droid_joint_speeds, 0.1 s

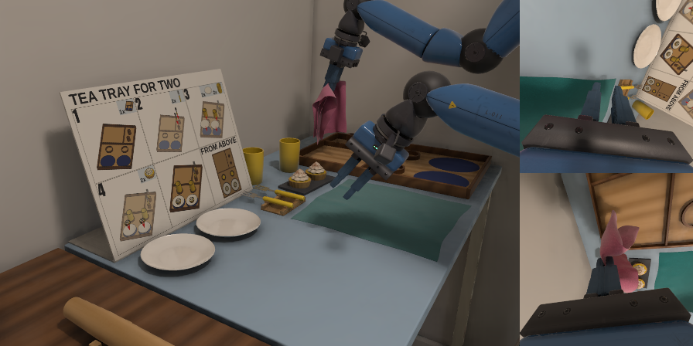R joints 12 32 83 1 -97 -93, 663 -330 224, 30 -4 -95, -94 14 -30, 3. L joints -21 -9 111 -12 -69 -70, 487 102 107, 57 -2 -82, 82 -3 57, 22. Torso joints 742. Base. Camera 278 885 411, 42 -85 -33, -90 -44 0

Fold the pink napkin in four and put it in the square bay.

[0.23, 0.48, -0.86, 0.07, 0.37, -0.23, 0.94, 0.01, 0.00, 0.00, 0.01, 0.00, -0.01, 0.77, 0.000, 0.000, 0.000, 0.00]
